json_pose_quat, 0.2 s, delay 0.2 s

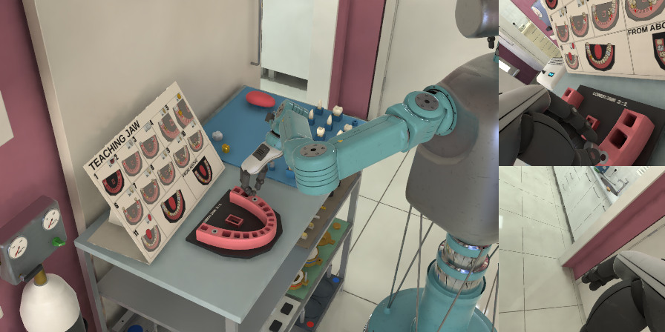R 400 -330 272, 0 0 -100, 98 -20 0, 96, tips 15 -12 123, 21 106 124, 4 106 125. L 299 543 85, 0 0 -100, 15 -99 0, 6, tips 16 -36 124, 24 -57 125, 6 -56 125. Base. Camera -745 1158 1133, 68 -39 -63, -49 -87 1
{"right": {"position": [0.400, -0.330, 0.272], "rotation": [0.000, -0.774, -0.633, 0.000], "gripper": 0.096, "thumb": [0.015, -0.012, 0.123], "index": [0.021, 0.106, 0.124], "middle": [0.004, 0.106, 0.125]}, "left": {"position": [0.299, 0.543, 0.085], "rotation": [0.001, -0.997, -0.076, -0.001], "gripper": 0.006, "thumb": [0.016, -0.036, 0.124], "index": [0.024, -0.057, 0.125], "middle": [0.006, -0.056, 0.125]}, "base": [0.000, 0.000, 0.000]}

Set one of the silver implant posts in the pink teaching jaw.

{"left": {"position": [0.296, 0.542, 0.073], "rotation": [-0.001, -0.997, -0.075, 0.000], "gripper": 0.000, "thumb": [0.017, -0.046, 0.121], "index": [0.023, -0.052, 0.124], "middle": [0.006, -0.052, 0.123]}}
